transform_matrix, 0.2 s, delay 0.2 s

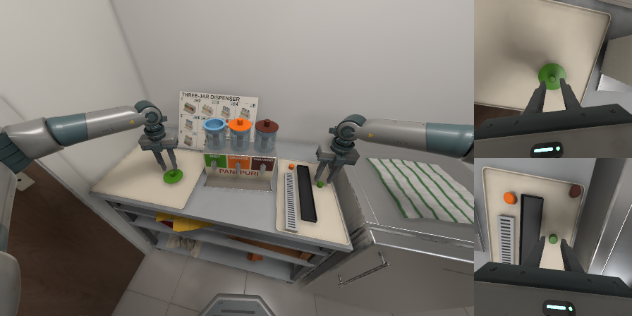R 600 -355 49, 0 0 -100, -16 -99 0, 41. L 625 322 75, 0 0 -100, 15 -99 0, 37. Base. Head 2 42. Camera 140 3 581, 74 3 -67, 4 -100 0
right matrix: 0.986 -0.165 -0.001 0.600 -0.165 -0.986 -0.002 -0.355 -0.001 0.002 -1.000 0.049; gripper: 0.041
left matrix: 0.989 0.151 0.000 0.625 0.151 -0.989 0.000 0.322 -0.001 0.000 -1.000 0.075; gripper: 0.037
base: 0.000 0.000 0.000
head: 0.036 0.734

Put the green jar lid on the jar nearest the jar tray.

right matrix: 0.986 -0.165 -0.001 0.599 -0.165 -0.986 -0.002 -0.355 -0.001 0.002 -1.000 0.050
left matrix: 0.989 0.150 0.001 0.627 0.150 -0.989 0.001 0.325 0.001 -0.001 -1.000 0.063
